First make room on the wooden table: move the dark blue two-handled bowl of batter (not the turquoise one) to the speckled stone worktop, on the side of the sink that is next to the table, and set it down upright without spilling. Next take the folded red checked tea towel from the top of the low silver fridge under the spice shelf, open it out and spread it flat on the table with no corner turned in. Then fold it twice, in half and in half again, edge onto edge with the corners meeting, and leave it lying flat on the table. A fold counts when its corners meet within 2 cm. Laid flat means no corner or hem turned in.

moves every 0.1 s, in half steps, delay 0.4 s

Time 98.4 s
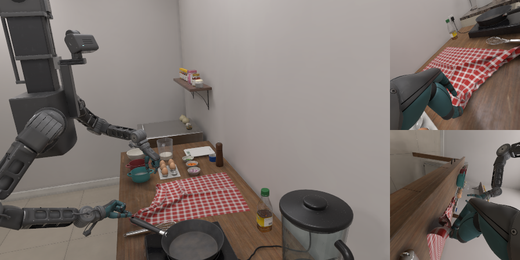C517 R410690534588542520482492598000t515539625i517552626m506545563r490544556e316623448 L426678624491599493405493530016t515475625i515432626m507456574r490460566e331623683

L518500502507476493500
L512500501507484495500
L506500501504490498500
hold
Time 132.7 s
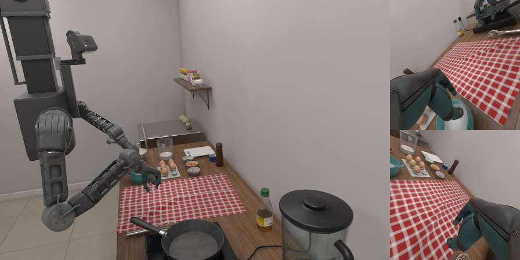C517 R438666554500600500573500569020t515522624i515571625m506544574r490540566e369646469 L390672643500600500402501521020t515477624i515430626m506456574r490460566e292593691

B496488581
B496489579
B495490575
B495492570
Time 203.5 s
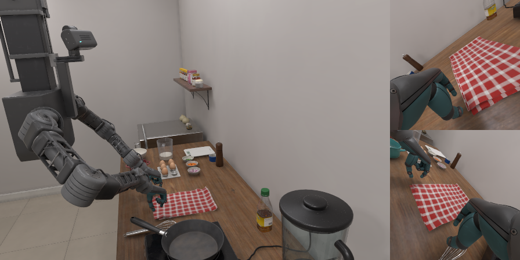C517 R444682535500600501571499571017t515524625i515569625m506543574r490540566e410598435 L432696603502600501404502474017t515475624i515431625m507457575r490460566e350622663

R556486524505512492500 L504486498500510500500
R569484530507516491500t500502500e523508531 L504482496500514500500
R583480535507520489500t501507499i501495499m500500499 L504480496500518500500
R590478538507522487500t500502500i500499500m500500501 L504478496500520500500
R592478540509522487500t500505499i500495499m499500500 L504478496500520500500
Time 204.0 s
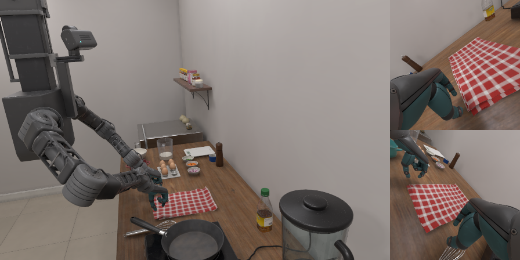C517 R447681536502600502572498569017t515525625i515569625m506543574r490540566e411599436 L432695602502600501403502476017t515475624i515431625m507457575r490460566e350622663

R592480540509522487500t500499500i500499500m500500501 L507478495498520500500
R594484540507522487500t500505499i500496499m500500499e524518557 L507478493498520500500
R594492540507522487500t500499500i500500501m500500501e525516565 L507480491500522502500
R596500541505522487500t500504499i500497499m500501500 L509486489500522502500
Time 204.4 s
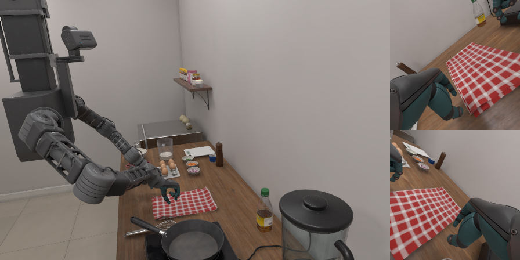C517 R466677544511599507581488557011t515529624i515567625m507543574r490540566e416603445 L433691601502600501401502489017t515475624i515431625m507457575r490460566e351618667

R594508538505520489500t500498501i500500501m500500501 L511488489500522500500
R594512538503520488500t500503499i500497499m500500499 L507490489500524500500
R592512538503520488500t500498501i500500501m500500501e514516592 L509490489500524500500
R587510536503518488500e512510594 L509490489500522500500
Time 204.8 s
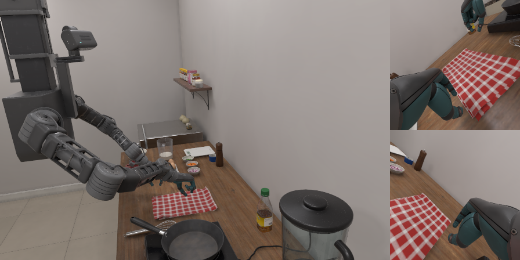C517 R483674552519598510587479545007t515532624i515564625m506543574r490540566e420605455 L434687600502600500400502502017t515475624i515431625m507457575r490460566e352616669

R577508531503516490500e508506589 L509490491500518500500
R556508522501512492500 L505494492500514500500
R536506516501508494500m500500499 L503496494498508500500
R519502506 L500498496498504500500
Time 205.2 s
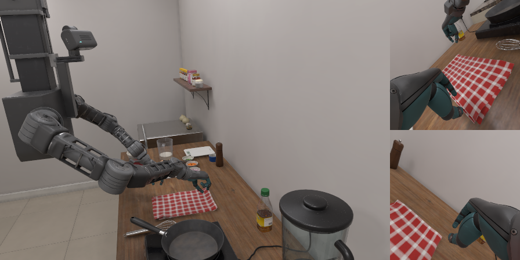C517 R505677561528595509591470529007t515532624i515563625m506543574r490540566e424610477 L436684597502600500402502520017t515475624i515431625m507457575r490460566e355612670

R506500501500502498500
hold
hold
L500502502
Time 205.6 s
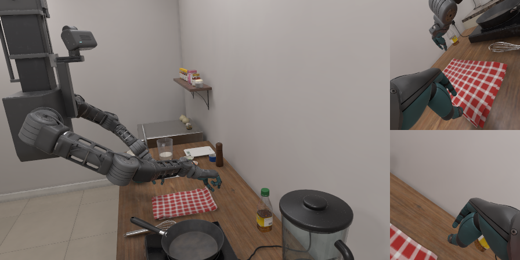C517 R516678565533594508591466522008t515530625i515563626m506544575r490540566e424610488 L437683596502600500404502529017t515475624i515431625m507457575r490460566e356611670

R500510500e502508502 L500510500e504506500
R500526500e502524502 L500526500e504522500
R500544500e500540502 L500542500e502540498
R500552500e498548504 L498552500e500548498
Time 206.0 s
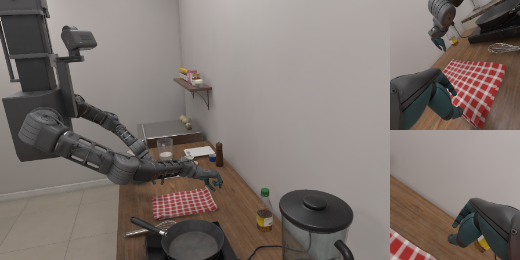C517 R516678565534594508591465521008t515530625i515563626m506544574r490540566e424611489 L437683596502600499404502529017t515475624i515431625m507457575r490460566e356611670

R500554500e497548506 L500554500e500548498
R500546500e500544502 L500548500e500546498
R500532500e503540494 L500534500e500540502
R500514500e503524492 Le500524504
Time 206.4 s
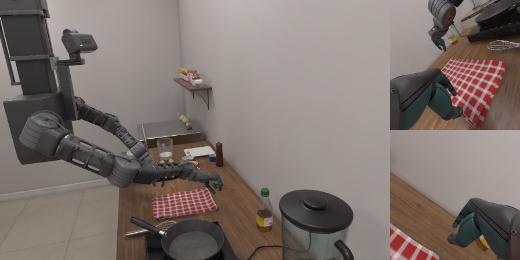C517 R517683565534594508591465521008t515530625i515563626m506544574r490540566e424615489 L438688596502600499404502529017t515475624i515431625m507457575r490460566e356615670

hold
R502498500
hold
hold
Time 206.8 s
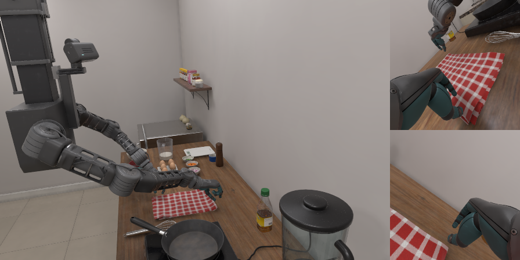C517 R516693565534594508591465521008t515530625i515563626m506544574r490540566e424625489 L437698596502600499404502529017t515475624i515431625m507457575r490460566e356626670

R500514498 L498518500
R504526498 L500532500
R506530499 L500532500
R506524501 L500522500
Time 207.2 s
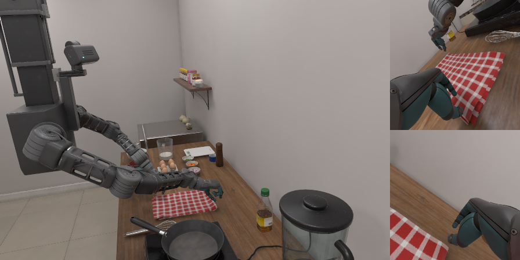C517 R517693565534594508591465521008t515530625i515563626m506544574r490540566e424625489 L438698596502600499404502529017t515475624i515431625m507457575r490460566e356625670

R508518501 L500512500
R510514501 L500506498
R512512501
R514510504 L500502500
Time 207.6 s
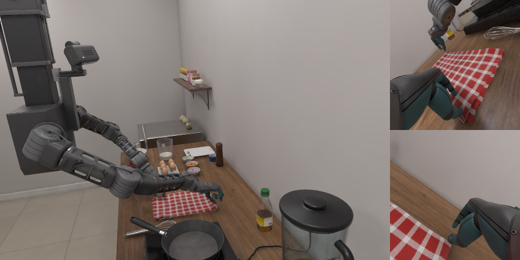C517 R517697565534594508591465522008t515530625i515563626m506544574r490540566e423627493 L437703596502600499404502529017t515475624i515431625m507457575r490460566e356628669

R514510504
R512510503
R506506501
hold
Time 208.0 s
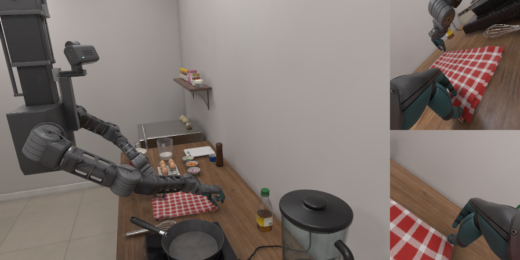C517 R519700565534594508591465522008t515530625i515563626m506544574r490540566e422627496 L438704596502600499404502529017t515476624i515431625m507457575r490460566e356628668

hold
hold
R500482500 L500486500
R500462500 L500470500t501501500
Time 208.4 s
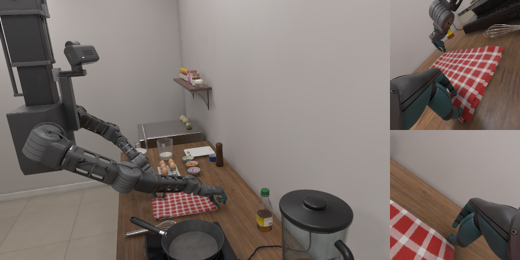C517 R521702566534594508591465522008t515530625i515563626m506544574r490540566e421627502 L438704596502600499404502529017t515475624i515431625m507457575r490460566e356628668

R500444496500498500500 L500454500
R493438491500492500500e522478432 L498450504
R476444479500482500500 L491456509t500499500
R457456467502472500500 L489466511
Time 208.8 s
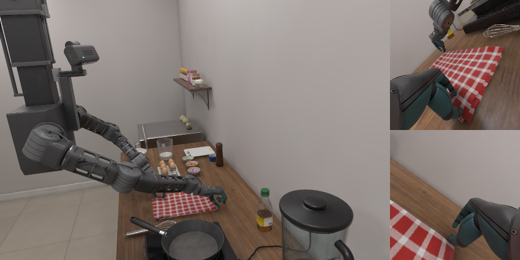C517 R521700566534594508591465521008t515530625i515563626m506544574r490540566e422626498 L437702596502600499404502529017t515476624i515431625m507457575r490460566e356627669

R444464458502466500500 L485476512
R440466457502462500500 L482480514
R440466457502460500500 L484480516
R440468457502460500500 L484478516
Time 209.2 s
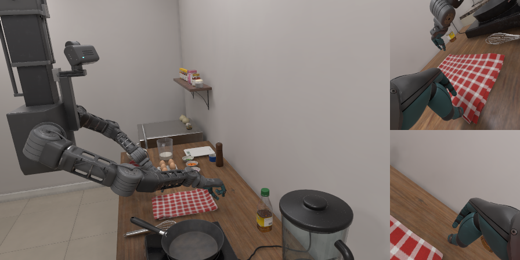C517 R518688563534594510589465529008t515530625i515563626m506544574r490540566e426622480 L436693597502600499404502529017t516476624i515431625m507457575r490460566e354623673

R440468457502462500500e491442415 L484478516
R442470457502462500500i500501500 L482480516
R444472458502460500500 L484482514
R444480458502460500500t500499500 L484482514
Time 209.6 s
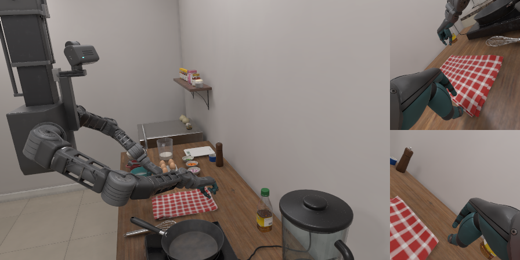C517 R508681556531593519580464548008t515530625i515563626m506544574r490540566e425618463 L433689600502600499404502529017t516475624i515431625m507457575r490460566e352621675

R444488458502460500500 L485484512
R446496460502462500500t500498500i499502500 L484488514502500502500
R448500460504462500500 L483490512
R448506458504462500500t500498500i500503500 L482492514
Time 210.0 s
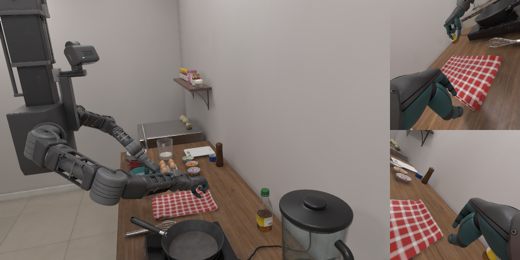C517 R494674546524593528561463570009t515530625i516564626m506544574r490540566e422602445 L430684603502600499404502529017t516475624i515431625m507457575r490460566e347616679

R446506460502460500500 L483492512
R446508460502460500500t500498500i500503500e497470492 L485492512e489478511
R448506462502460500500e490490485 L485492512500500502500e491478509
R448510460502462500500t500498500e486502480 L485490512e487482509
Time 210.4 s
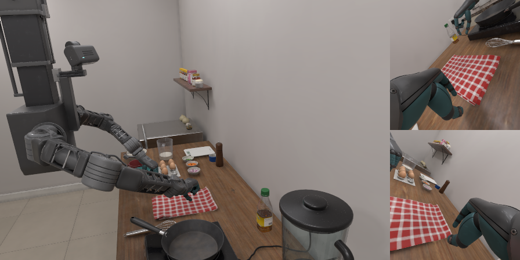C517 R482673538517592535541461583011t515528625i515565626m507544574r490540566e422587441 L426682606502600500404501529017t516475624i515431625m507457575r490460566e344613681

R452508465502464500500e488504485 L483492510
R455506469502468500500t500498500i500501500e488508485 L487494511502502502500
R466504476502476500500e491506489 L491496509
R478504483500484500500e495506493 L493496507
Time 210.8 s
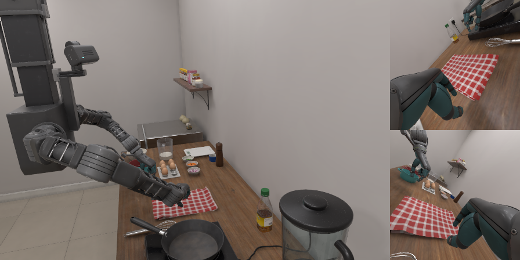C517 R472675531508591540519459589014t515526625i515568626m507544574r490540566e421584439 L423680608501600500404501529017t516475624i515431625m507457575r490460566e342610683

R491502493500492500500e498504498
Re500502500
hold
hold
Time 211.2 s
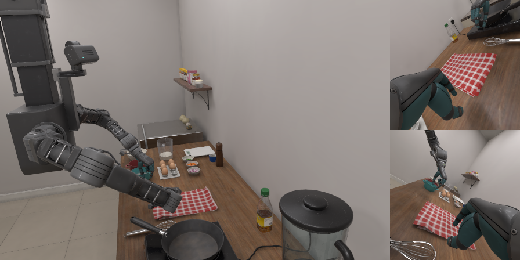C517 R463676525499591542499458591017t515525625i515569626m506544574r490540566e419585435 L420679610500600500405500530017t516475624i515431625m507457575r490460566e339607684

R508500505500506500500 L505502490500502500500
R519500512500514500500t501501500i500499500e500510500 L508502481500506502500
R532498522498522502500e496516498 L513502469502510502500
R541498529498530502500t500502500e496520498 L518502462502512502500
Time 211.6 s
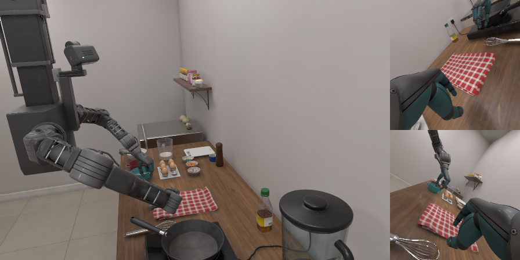C517 R462676524498591542496458591017t515524625i515569626m506544574r490540566e418585435 L420678611500600500405500530017t516475624i515431625m507457575r490460566e338607684

R549498533498536500500 L521504452502514504500
R551498534498538500500i500499500 L524506450502516504500
R552496536496538500500 L524502448502516504500
R552496536496538500500t500502499i500498499 L524504450502516504500
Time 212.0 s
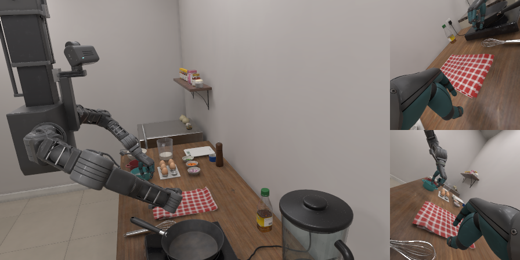C517 R466676527502591541506459591016t515525625i515568626m507543574r490540566e418588435 L422679606499600501406498535017t516475624i515431625m507457575r490460566e344610682

R550498538498538500500t500501500 L522504450502516502500
R550500536498538500500t500502500 L522504448502518502500
R552502538498538500500t500506499i500494499m500500499r500500499 L522506446504518504500
R552504538498538500500t500501500i499499501m500500501r500500501 L526506445504518504500
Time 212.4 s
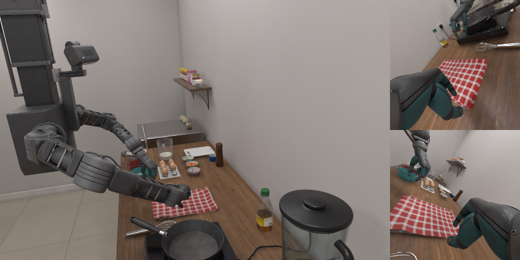C517 R476676533511592538527460588014t515526625i515568626m507543574r490540566e419590437 L426680597496600502410495543017t516475624i515431625m507457575r490460566e352614678

R552510540498538500500t500507498i500495499m500500499r500501500 L529506439504520504500
R550516542498540502500t500498500i500502500m500500501r500500501 L529508437506522505500
R550520544498540500500i500501500 L531508433506522505500e567504443
R549522546498538500500t500497501i500503501 L532510431505522507500
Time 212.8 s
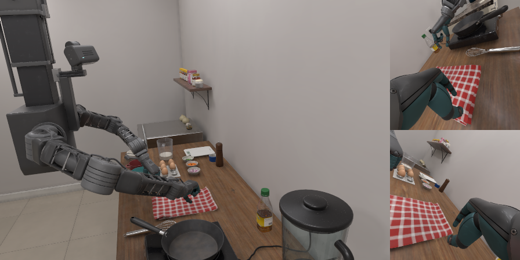C517 R488676542521593531553462576008t515530624i516563624m507543573r490540565e423597444 L431681585493600505417492555017t516475624i515431625m507457575r490460566e365619670

R549526546498538500500t500504499i500496499m500500499r500500499e516544574 L532510429505524507500
R549526546500538500500t500499500i500501500m499500500r500501500e517538582 L532510429507524507500
R549526546500538500500t500505499i500495499m500500499r500500499 L532510429508524505500
R550526544498538500500t500497501i500503501m500500501r500500501 L532510429506524505500
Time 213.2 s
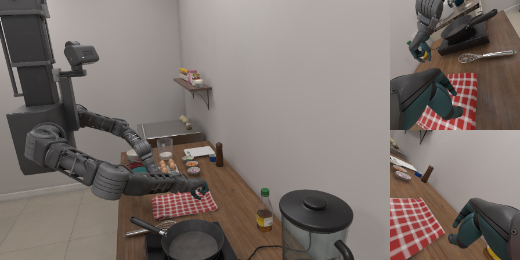C517 R497678549526593524570464562008t515531624i515564625m507543574r490540566e425605451 L437682574491599509425487565017t516475624i515431625m507457575r490460566e375621661

R546528541498536500500t501505499i501496499m500500499r500500499 L529516435506522505500
R540530539498530500500t500498501i500502501m500500501r500500501 L526520443506518505500
R525538525498520500500t500506499i500494499m500500499r500500499 L516536462504512502500
R513542513498510498500t501511497i501489497m500500497r500500497 L508550479500506500500
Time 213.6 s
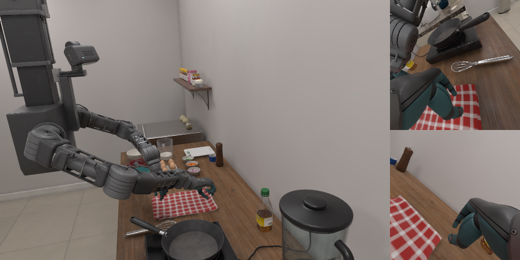C517 R509685559531594515586465538005t515532623i516562624m506543574r490540566e428615473 L444685558488598517440480577017t516475624i515431625m507457575r490460566e390621643

R502542502t500497501i500502501m500500501r499500500 L501552494
R500532502i499507502m500500502r500500501 L498540498
R502518500500500500500r500500502 L500522500500500500500
R502506500 L502508500
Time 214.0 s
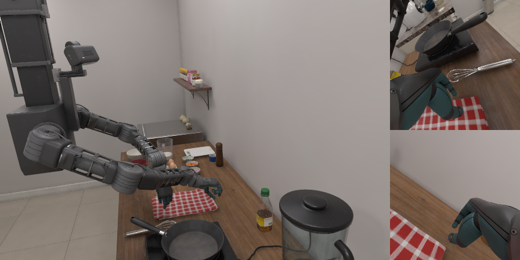C517 R516692565533594508592466521002t515535623i516559624m506543573r490540566e427621489 L449690548487597521450475583017t516475624i515431625m507457575r490460566e394623631

hold
hold
R500506498 L498512500
R502514498 L498522502e498502496
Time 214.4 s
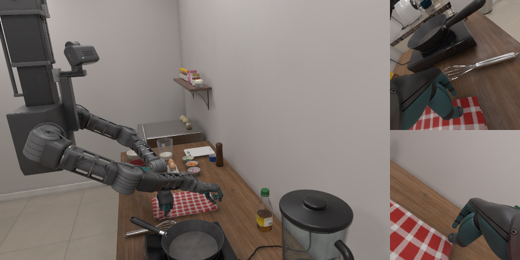C517 R516697565533594508592466521007t515531625i515563626m506543575r490540566e425623492 L449697547488597521450476583017t516475624i515431625m507457575r490460566e393625629

R502518498 L496526504
R500516498 L497520510
R500510500 L496514514
R500506500 L496506518
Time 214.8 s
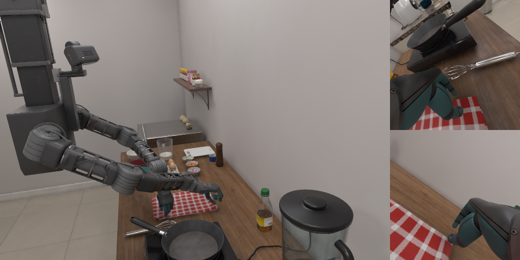C517 R516698565533594508592466521008t515530625i515563626m506543575r490540566e425623492 L449699547488597521450476583017t516475624i515431625m507457575r490460566e393626629

R502504500 L494502515
R500504500 L496502514
L497502508
R500502500
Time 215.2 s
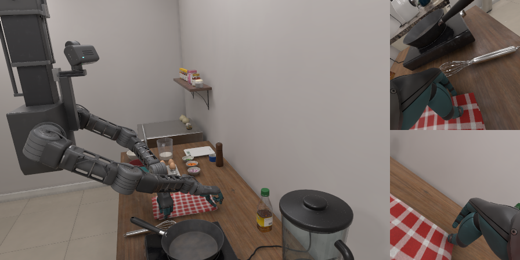C517 R517701565533594508592466521008t515530625i515563626m506543575r490540566e424624494 L448703549488597521450476583017t516475624i515431625m507457575r490460566e392627629

hold
hold
L500500502
L500502504
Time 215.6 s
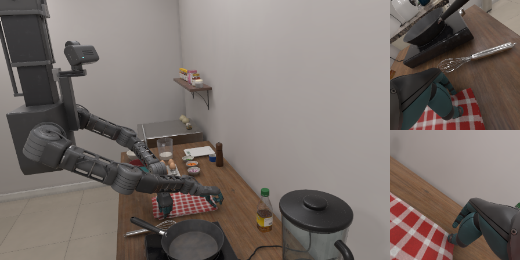C517 R517701565533594508592466521008t515530625i515563626m506543575r490540566e424625495 L448703552488597521450476583017t516475624i515431625m507457575r490460566e391627632

R500504500t500499500 L499502508
Rt500499499 L499504506
R498504500
R498504498 L498504500
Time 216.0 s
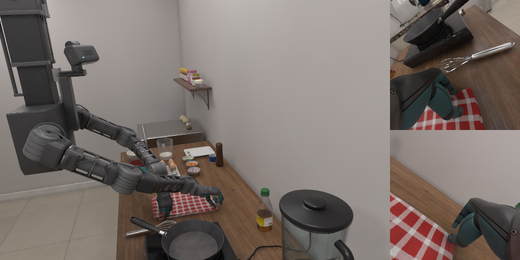C517 R517702565533594508592466521008t515531625i515563626m506543575r490540566e424625495 L448703552488597521450476583017t516475624i515431625m507457575r490460566e391627632

R500504500
R500504500t499498501 L496504500
L492504499
L488504499i500499500
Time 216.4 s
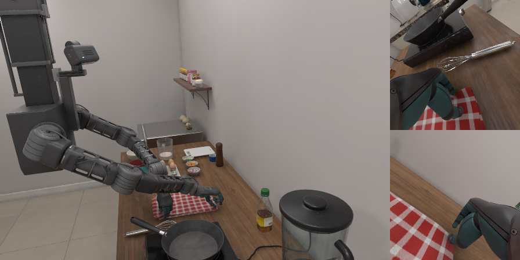C517 R517702565533594508592466521007t515531623i515563626m506543575r490540566e424625495 L448704553488597521450476583016t516475624i515431625m507457575r490460566e391627633

Rt500497501 L486504498
L486504498
L488504499i500498501
L488504499
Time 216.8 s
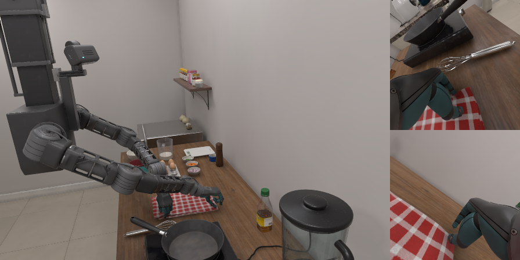C517 R517702565533594508592466521007t515531624i515563626m506543575r490540566e424625495 L447704552488597521450476583016t516475624i515432625m507457575r490460566e391627633

L488504499
Rt500496502 L488506499
hold
Rt500496501
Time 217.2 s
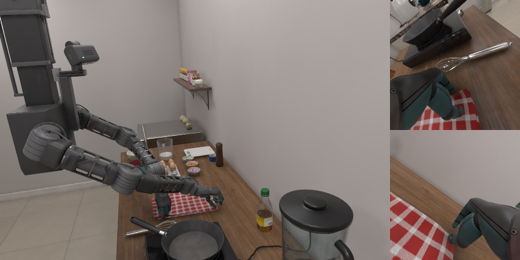C517 R517702565533594508592466521007t515531624i515563626m506543575r490540566e424625495 L445703552488597521450476583017t516475624i515431626m507457574r490460566e390628634

Li500499500
hold
L492506499
L488506499
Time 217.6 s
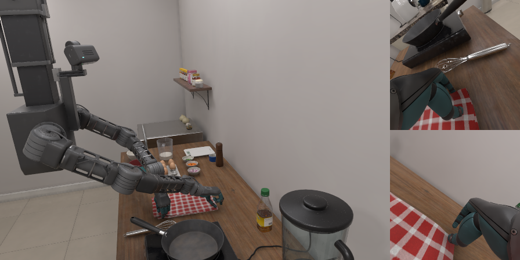C517 R517702565533594508592466521008t515531625i515563626m506543575r490540566e424625495 L445703552488597521450476583017t516475624i515431625m507457574r490460566e390628634

L486506498
L484506498
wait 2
Li501498500
hold
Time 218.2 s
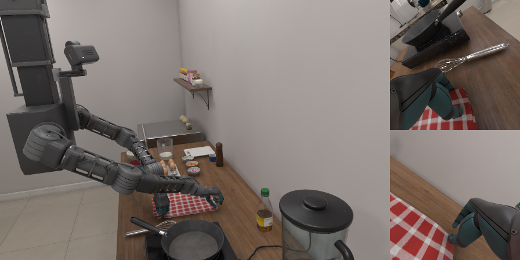C517 R517702565533594508592466521008t515531625i515563626m506543575r490540566e424625495 L443704552488597521450476583017t516475624i515431625m507457574r490460566e390628634

Rt500496501
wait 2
R498488500t500496500 Li500498501
R496468498
R497446494500498500500
R493436489500492500500t500502500 Li499498500
R481438472502482500500t500503500
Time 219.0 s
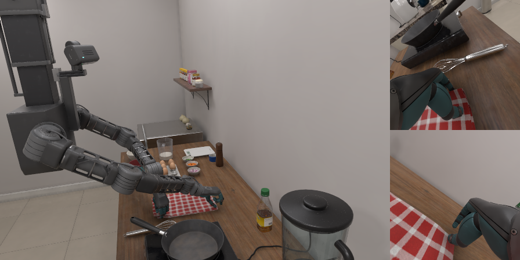C517 R517702565533594508592466521008t515530625i515563626m506543575r490540566e424625494 L443704552488597521450476583017t516475624i516431625m507457574r490460566e389628635

R469446454502472498500e510462390
R462454442502464498500
R460456441502460498500t500501500
R458458441502460500500 Li500498501
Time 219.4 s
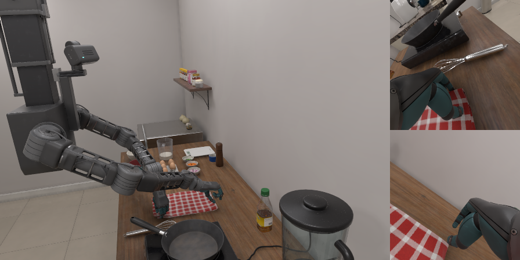C517 R516691563533594509591466524010t515528625i515563626m506543575r490540566e427620482 L443704552488597521450476583017t516475624i515431625m507457574r490460566e389628635

R458458439502460500500
R458460439502460498500
R456466441502460498500t500499500i500501500
R452472442502460500500 Li500498501
